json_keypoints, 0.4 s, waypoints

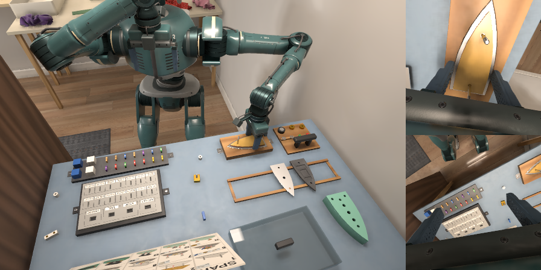R 286 38 339, 0 0 -100, 0 100 0, 110. L 315 378 36, 1 0 -100, -97 -26 -1, 65. Base. Camera 931 204 743, -67 -2 -74, -3 100 0
{"right": {"points": [285.6, 38.2, 458.9, 285.6, -26.7, 338.9, 285.6, 103.3, 339.0]}, "left": {"points": [314.1, 378.1, 155.5, 273.7, 367.3, 35.3, 355.8, 389.2, 35.8]}, "base": [0.0, 0.0, 0.000]}

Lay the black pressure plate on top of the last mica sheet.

{"left": {"points": [314.7, 379.1, 198.6, 274.7, 367.4, 78.4, 356.2, 391.4, 78.9]}, "base": [-0.2, -0.3, 0.000]}
